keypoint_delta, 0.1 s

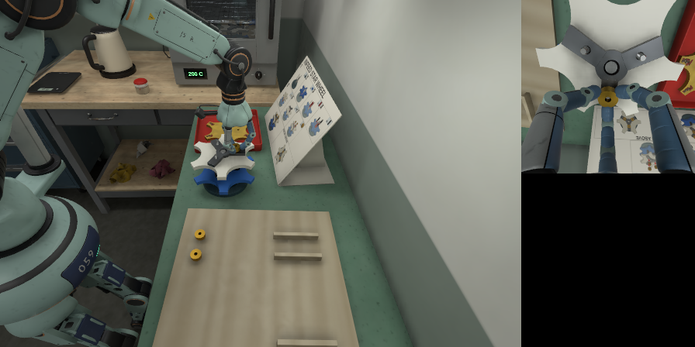R -59 485 617, 0 100 -1, 36 1 93, 22, tips 0 -20 146, 17 9 145, -16 8 145. Base. Camera 631, 2 70 72, 100 -3 0

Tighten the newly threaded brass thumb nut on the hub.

R500499501494500521505500479t500513494i484491491m514492492 B500500500
